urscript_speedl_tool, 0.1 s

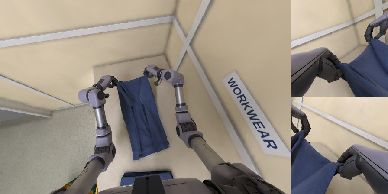R 8 616 408, -35 93 14, -55 -32 77, 0, tips 14 49 120, 22 59 126, 5 59 126, -11 52 122, -29 53 110. L -213 615 340, 33 90 27, -12 32 -94, 0, tips 16 -47 121, 22 -61 126, 5 -61 126, -11 -53 122, -29 -53 109. Base. Camera 802, 0 93 36, 100 0 0

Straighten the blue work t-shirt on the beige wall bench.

speedl(in_tool([-0.033, 0.025, 0.084, 0.25, -0.05, 0.03]), a=5) # right
rq_move(255) # right
set_thumb([0.000, 0.000, 0.000]) # right
set_index([0.000, 0.000, 0.000]) # right
set_middle([0.000, 0.000, 0.000]) # right
set_ring([0.000, 0.000, 0.000]) # right
set_little([0.000, 0.000, 0.000]) # right
speedl(in_tool([-0.045, -0.029, 0.090, -0.19, -0.09, -0.01]), a=5) # left
rq_move(255) # left
set_thumb([0.000, 0.000, 0.000]) # left
set_index([0.000, 0.000, 0.000]) # left
set_middle([0.000, 0.000, 0.000]) # left
set_ring([0.000, 0.000, 0.000]) # left
set_little([0.000, 0.000, 0.000]) # left
set_base([0.000, 0.000, 0.00])
